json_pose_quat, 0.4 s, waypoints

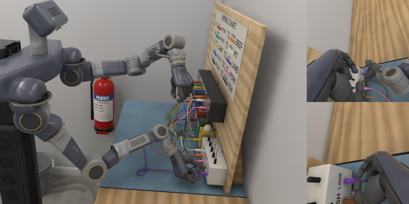R 686 -75 47, 88 16 -45, -8 -89 -46, 0, tips 17 36 105, 19 56 106, 7 43 69, -10 41 61, -22 40 55. L 564 15 328, -2 3 -100, -39 92 3, 10, tips 17 -29 107, 18 -65 108, 6 -43 74, -10 -40 66, -21 -39 59. Base. Camera 488 -1023 786, -1 91 -41, 100 5 7
{"right": {"position": [0.686, -0.075, 0.047], "rotation": [0.182, -0.838, 0.153, -0.490], "gripper": 0.000, "thumb": [0.017, 0.036, 0.105], "index": [0.019, 0.056, 0.106], "middle": [0.007, 0.043, 0.069], "ring": [-0.010, 0.041, 0.061], "little": [-0.022, 0.040, 0.055]}, "left": {"position": [0.564, 0.015, 0.328], "rotation": [0.005, 0.199, -0.980, -0.016], "gripper": 0.010, "thumb": [0.017, -0.029, 0.107], "index": [0.018, -0.065, 0.108], "middle": [0.006, -0.043, 0.074], "ring": [-0.010, -0.040, 0.066], "little": [-0.021, -0.039, 0.059]}, "base": [0.000, 0.000, 0.000]}

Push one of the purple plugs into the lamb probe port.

{"right": {"position": [0.674, -0.078, 0.057], "rotation": [0.182, -0.840, 0.154, -0.488], "gripper": 0.010, "thumb": [0.018, 0.029, 0.106], "index": [0.018, 0.065, 0.108], "middle": [0.006, 0.043, 0.075], "ring": [-0.010, 0.041, 0.068], "little": [-0.021, 0.039, 0.060]}, "left": {"position": [0.562, 0.015, 0.330], "rotation": [0.003, 0.205, -0.979, -0.015], "index": [0.017, -0.064, 0.108], "little": [-0.021, -0.040, 0.059]}}
